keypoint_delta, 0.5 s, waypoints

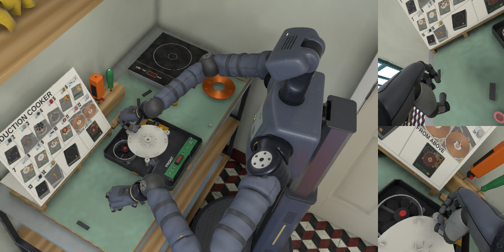R -136 1368 1027, -1 100 1, -88 -2 47, 0, tips 17 35 106, 19 54 108, 7 44 67, -10 42 60, -21 40 54. L -119 1291 651, 0 100 0, 98 0 -19, 14, tips 18 -26 107, 17 -67 108, 6 -44 74, -10 -40 66, -21 -39 59. Base. Camera 2253, 7 79 61, 100 -8 0

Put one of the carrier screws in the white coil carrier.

R501503500504500498496500502t500501499i500498499m500500500r500500500l500500500 L500500500504500499496500501t500500500i500500500m500500500l500500500 B500500500
